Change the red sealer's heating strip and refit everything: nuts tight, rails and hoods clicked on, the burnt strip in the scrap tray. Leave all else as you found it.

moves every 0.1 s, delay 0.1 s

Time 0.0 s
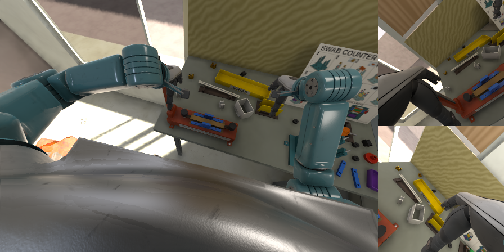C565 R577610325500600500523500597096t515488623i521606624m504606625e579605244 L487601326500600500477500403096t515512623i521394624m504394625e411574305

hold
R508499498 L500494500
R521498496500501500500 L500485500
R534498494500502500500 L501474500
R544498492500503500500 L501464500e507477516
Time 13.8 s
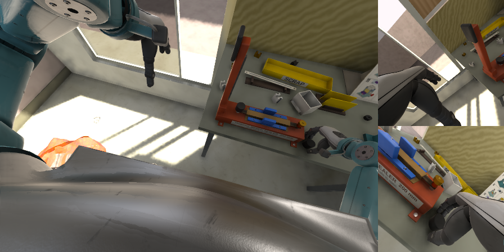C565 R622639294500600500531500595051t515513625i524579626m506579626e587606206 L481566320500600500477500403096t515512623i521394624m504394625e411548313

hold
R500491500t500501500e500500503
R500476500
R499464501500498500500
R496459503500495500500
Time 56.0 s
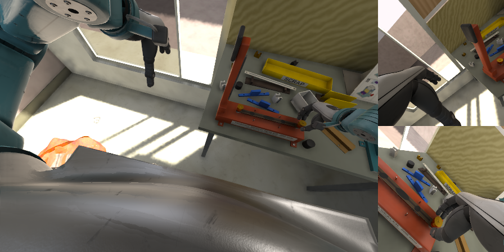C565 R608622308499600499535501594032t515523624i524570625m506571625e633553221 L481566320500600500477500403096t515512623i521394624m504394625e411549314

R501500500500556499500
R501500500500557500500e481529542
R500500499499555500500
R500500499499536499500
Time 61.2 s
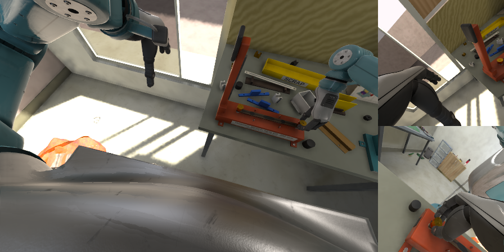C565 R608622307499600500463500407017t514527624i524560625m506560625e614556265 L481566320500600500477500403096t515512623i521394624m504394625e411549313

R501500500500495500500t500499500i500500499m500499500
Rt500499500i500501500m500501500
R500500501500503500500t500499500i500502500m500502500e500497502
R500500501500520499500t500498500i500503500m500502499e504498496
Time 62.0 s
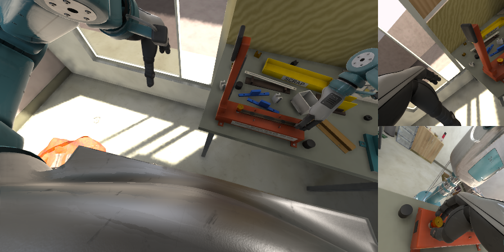C565 R608622308500600500419500441030t514522624i524567625m506568625e618556260 L481566320500600500477500403096t515512623i521394624m504394625e411548313

R499500501500557500500
R499499501500557500500m500499501
R500499500501557501500
R500500500501555501500m500499500
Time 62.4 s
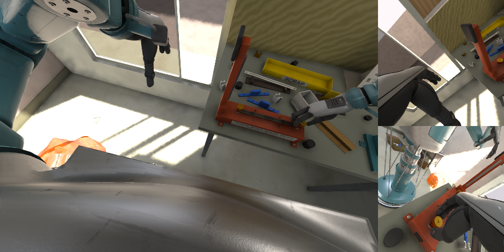C565 R608622308501600499402501520033t515523624i524570625m506571625e628555242 L481566320500600500477500403096t515512623i521394624m504394625e411548313

R500500500501552500500m500499500
R500500500501547500500
R499499500501540501500
R499499500501535501500e503488486
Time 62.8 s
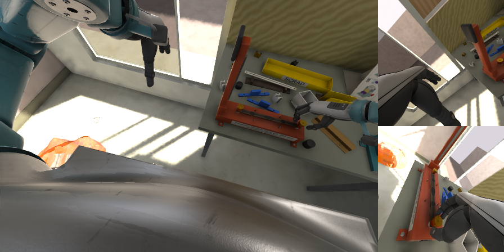C565 R608622308501600499440501580032t515523624i524570625m506570625e633550225 L481566320500600500477500403096t515512623i521394624m504394625e411548313

R499499500500532501500
R499500500500532501500
R500501500500534500500
R501500501500535500500
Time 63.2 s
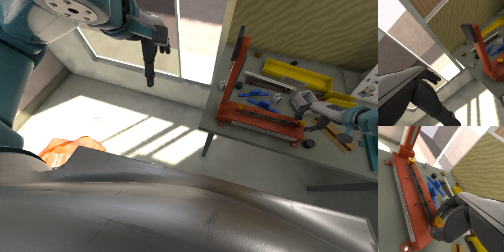C565 R608622308500600499484501599032t515523624i524570625m506570625e634547221 L481566320500600500477500403096t515512623i521394624m504394625e411549313

R501499501500539500500
R501499501500547500500
R501499501501553499500
R501500501501556499500
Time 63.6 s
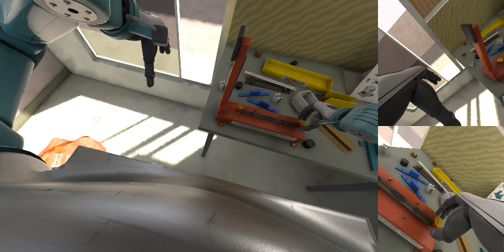C565 R608622308499600499544501590032t515523624i524570625m506570625e633551224 L481566320500600500477500403096t515512623i521394624m504394625e411549313

R501500500500557499500
R501500500500557500500
R500500499499546500500
R499501499499524499500
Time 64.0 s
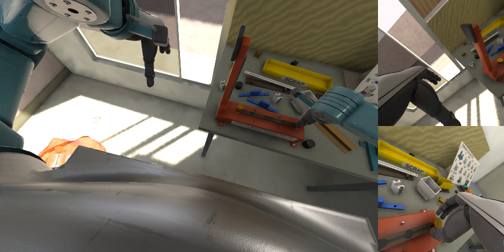C565 R609622308499600501596501530032t515523624i524570625m506570625e627562238 L481566320500600500477500403096t515512623i521394624m504394625e411548313

R499501499499507499500
hold
R500500500
Rt500504500i500495500m500495500
hold
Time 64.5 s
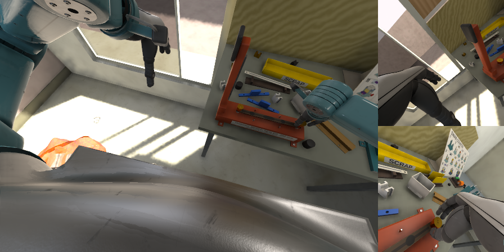C565 R608622308500600500599500517032t515523624i524570625m506570625e624565243 L481566320500600500477500403096t515512623i521394624m504394625e411549313

Ri500495500m500495500
Rt500503500i500495500m500495500
Rt500498500i500495500m500495500
Ri500495500m500495500
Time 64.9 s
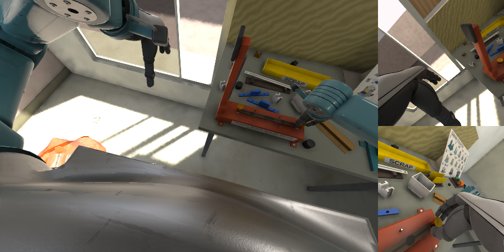C565 R608622308500600500598500517023t515526624i524565625m506564625e624565243 L481566320500600500477500403096t515512623i521394624m504394625e411549313

Ri500495500m500495500
Ri500495500m500499500
Rt500503500i499499499m500499499
Rt501507499i499498499m500497498
Rt501511498i499496498m500495498
